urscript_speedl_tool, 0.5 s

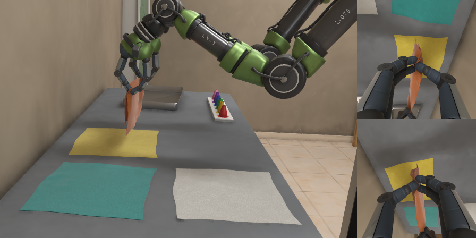R -108 208 1179, -10 99 1, 99 10 -12, 0, tips 0 -5 142, 12 7 144, -12 7 144. L -121 207 987, -11 99 1, -99 -11 1, 0, tips 0 6 142, 12 -7 144, -12 -8 144. Base. Camera 397, 1 28 96, 100 -5 0

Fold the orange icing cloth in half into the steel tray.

speedl(in_tool([-0.006, -0.083, 0.008, 0.04, 0.00, 0.00]), a=5) # right
rq_move(255) # right
set_thumb([0.000, 0.000, 0.000]) # right
set_index([0.000, 0.000, 0.000]) # right
set_middle([0.000, 0.000, 0.000]) # right
speedl(in_tool([-0.001, 0.082, 0.007, -0.02, 0.00, 0.00]), a=5) # left
rq_move(255) # left
set_thumb([0.000, 0.000, 0.000]) # left
set_index([0.000, 0.000, 0.000]) # left
set_middle([0.000, 0.000, 0.000]) # left
set_base([0.000, 0.000, 0.000])
